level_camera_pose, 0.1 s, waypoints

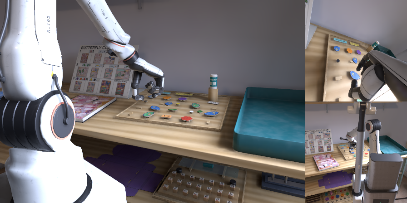R -30 295 936, -1 100 -1, 86 1 51, 21, tips 24 37 155, 24 97 156, 9 62 105, -14 57 94, -31 55 85. Base. Camera 353, -1 31 95, 100 4 0
R492574484499600499586501551021t500500500i500500500m500500500r500500500l500500500 B500500500

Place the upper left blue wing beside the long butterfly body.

R497574484500600500585499553021t500500501i500501500r500500499
